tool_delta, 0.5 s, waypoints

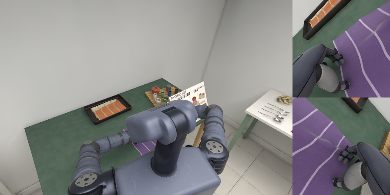R 138 942 895, 7 99 -8, -65 10 75, 41, tips 15 19 125, 24 76 125, 6 74 125, -10 40 66, -21 39 60. L -26 945 757, -1 100 1, 60 2 -80, 40, tips 15 -19 124, 24 -74 125, 6 -75 125, -10 -40 66, -21 -39 60. Base. Camera 1760, 4 59 80, 100 -7 0

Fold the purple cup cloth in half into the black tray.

R500500504490501500504t500500500i500504500m499504501r500500500l500500499 L508499498501499500501t499501500i500500500m500500500r500500499l500500500 B500500500
